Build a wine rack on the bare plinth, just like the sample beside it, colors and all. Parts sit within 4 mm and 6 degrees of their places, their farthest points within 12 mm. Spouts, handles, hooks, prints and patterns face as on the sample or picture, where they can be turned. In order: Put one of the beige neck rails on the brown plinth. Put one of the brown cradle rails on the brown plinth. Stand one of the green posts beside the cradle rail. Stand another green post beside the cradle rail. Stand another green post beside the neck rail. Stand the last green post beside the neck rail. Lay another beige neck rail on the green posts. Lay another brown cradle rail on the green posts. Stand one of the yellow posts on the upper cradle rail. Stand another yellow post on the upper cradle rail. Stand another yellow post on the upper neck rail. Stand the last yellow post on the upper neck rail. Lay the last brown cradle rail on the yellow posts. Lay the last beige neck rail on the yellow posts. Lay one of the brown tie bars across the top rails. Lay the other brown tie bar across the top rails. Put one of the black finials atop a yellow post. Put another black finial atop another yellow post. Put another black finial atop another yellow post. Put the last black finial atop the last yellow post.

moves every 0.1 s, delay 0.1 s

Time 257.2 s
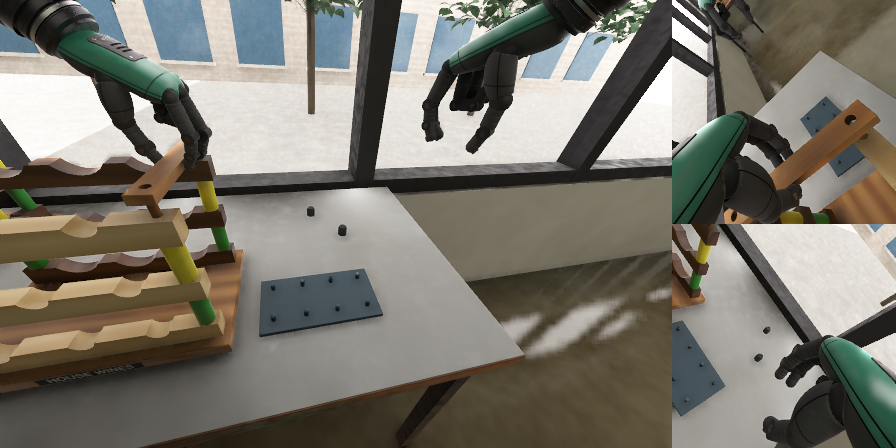C536 R544523334501600500440500580041t514519625i524575625m506574625r490540566l479539560e617515269 L450534331502600507401503488023t515472624i523434625m507435625r490457556l478458551e397521259 E488522

L500504500500501500500
hold
hold
L501500500499500500500
L501497500498500500500
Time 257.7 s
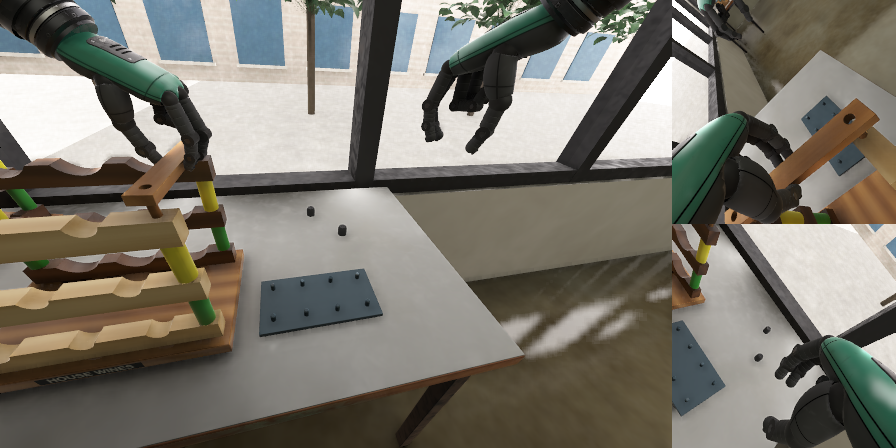C536 R544523334501600500440500580041t514519625i524575625m506574625r490540566l479539560e617515269 L450534331502600508401503488023t515472624i523434625m507435625r490457556l478458551e396521258 E488522

L501497501498501499500
L500498501499502499500
L499500500502501500500
L500502499504501501500
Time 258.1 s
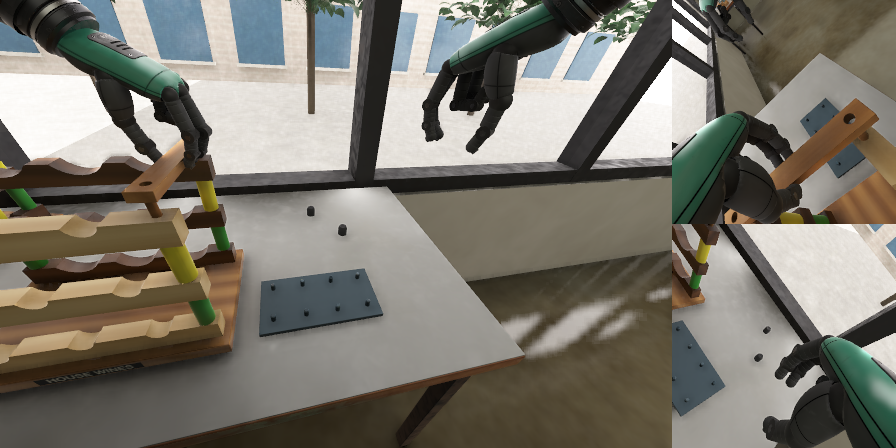C536 R544523334501600500440500580041t514519625i524575625m506574625r490540566l479539560e617515268 L450533331503600505401503489023t515472624i523434625m507435625r490457556l478458551e397521259 E488522

L500504499504500501500e495500495
L500505499e496498495
L500505499501500500500e497500497
hold
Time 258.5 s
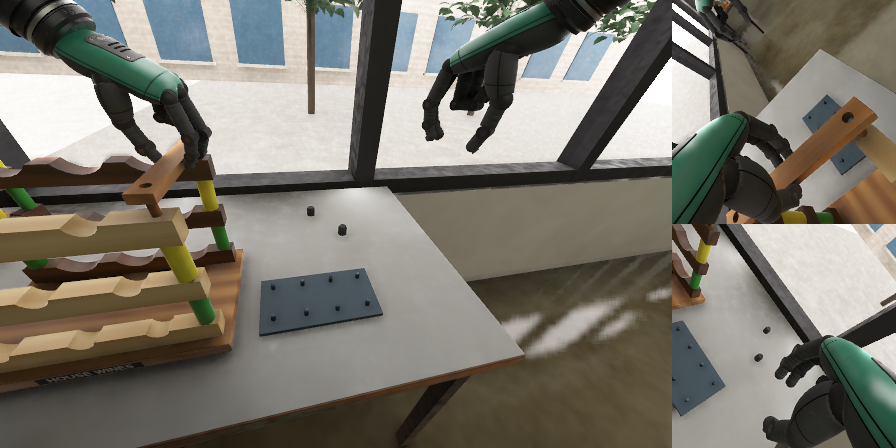C536 R544523334501600500440500580041t514519625i524575625m506574625r490540566l479539560e617515269 L450534331502599510401503489023t515472624i523434625m507435625r490457556l478458551e396521257 E488522

hold
hold
L501500501499500500500
L501497500498500500500
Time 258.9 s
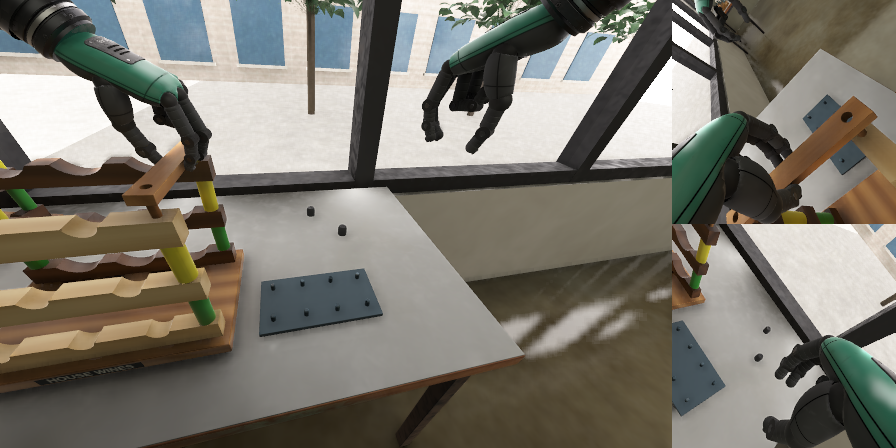C536 R544523334501600500440500580041t514519625i524575625m506574625r490540566l479539560e617515269 L450534331502599511401503489023t515472624i523434625m507435625r490457556l478458551e395521257 E488522

L500497500498501499500
L499498500499502499500
L500500500502502500500
L501502499504501501500
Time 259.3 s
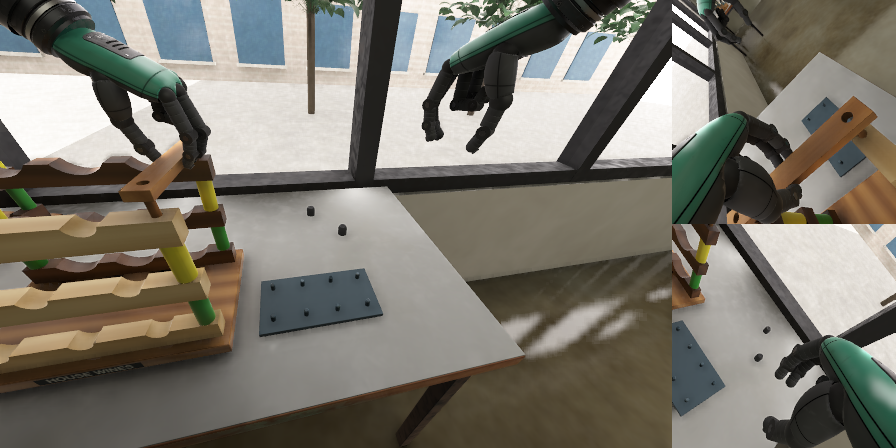C536 R544523334501600500440500580041t514519625i524575625m506574625r490540566l479539560e617515268 L450533331503600509401504491023t515472624i523434625m507435625r490457556l478458551e396521258 E488522

L501504499504500501500
L500505499
L500505500
L500504500500501500500
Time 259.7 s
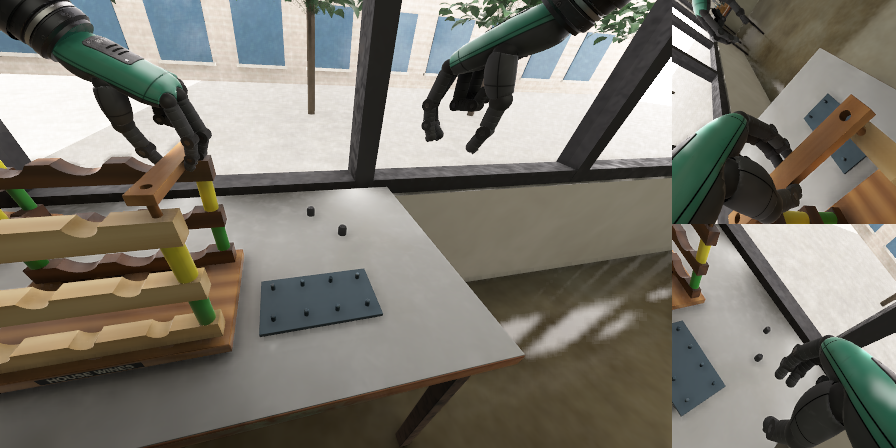C536 R544523334501600500440500580041t514519625i524575625m506574625r490540566l479539560e617515269 L450534331502599513400503491023t515472624i523434625m507435625r490457556l478458551e395521257 E488522

hold
hold
L501500500499500500500
L501497500498500500500
L500497501498501499500
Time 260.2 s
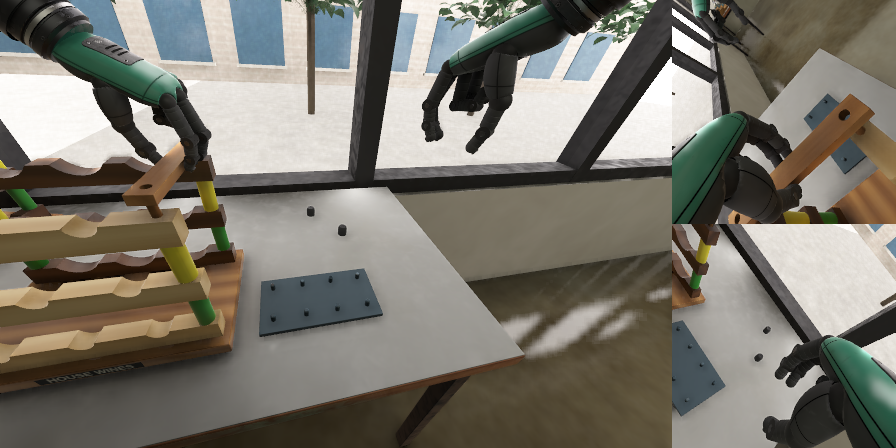C536 R544523334501600500440500580041t514519625i524575625m506574625r490540566l479539560e617515269 L450534331502599513400503491023t515472624i523434625m507435625r490457556l478458551e395521257 E488522

L499498501499502499500
L499500500502502500500
L500502499504501501500
L500504499504501501500
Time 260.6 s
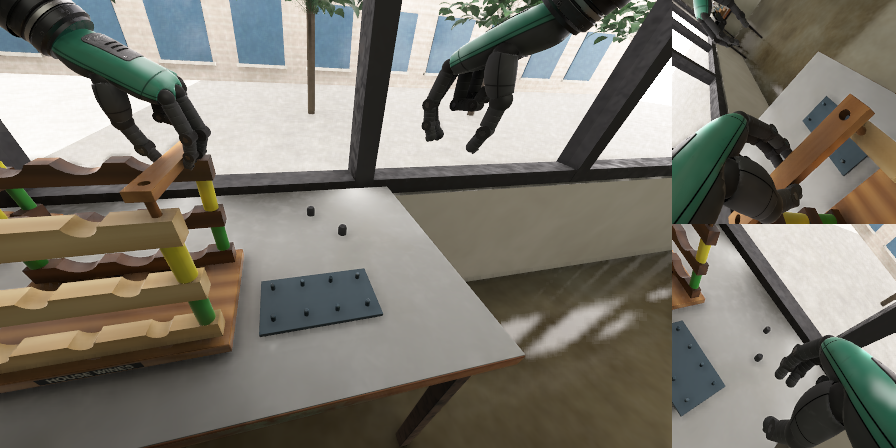C536 R544523334501600500440500580041t514519625i524575625m506574625r490540566l479539560e617515268 L450534331502599513400503493023t515472624i523434625m507435625r490457556l478458551e395522257 E488522

L501505499
L501505499501500500500
hold
hold
